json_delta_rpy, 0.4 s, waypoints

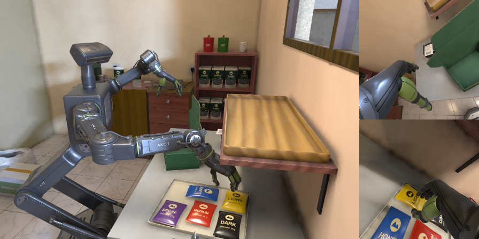R 581 -497 79, 9 8 -99, 94 -33 6, 39, tips 16 21 124, 21 74 125, 4 76 125, -12 79 122, -27 81 109. L 416 69 281, 0 0 -100, -100 0 0, 96, tips 15 12 123, 21 -106 124, 4 -106 125, -13 -107 122, -28 -104 102. Base. Camera 325 -1320 636, 10 94 -34, 99 -11 0

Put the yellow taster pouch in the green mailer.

{"right": {"position": {"x": 46.2, "y": -7.9, "z": -37.0}, "rotation": {"roll": 0.4, "pitch": 0.7, "yaw": -1.4}, "grip": 0.49, "thumb": {"thumb_x": -0.5, "thumb_y": -5.7, "thumb_z": 0.8}, "index": {"index_x": 0.0, "index_y": 4.3, "index_z": -0.3}, "middle": {"middle_x": 0.0, "middle_y": 2.6, "middle_z": 0.3}, "ring": {"ring_x": 0.0, "ring_y": -0.2, "ring_z": 0.0}, "little": {"little_x": 0.1, "little_y": 0.1, "little_z": 0.0}}, "left": {"position": {"x": -1.1, "y": 0.9, "z": 0.7}, "rotation": {"roll": -0.1, "pitch": 0.0, "yaw": 0.0}}, "base": {"forward": 0.0, "left": 0.2, "turn_left": 0.0}}
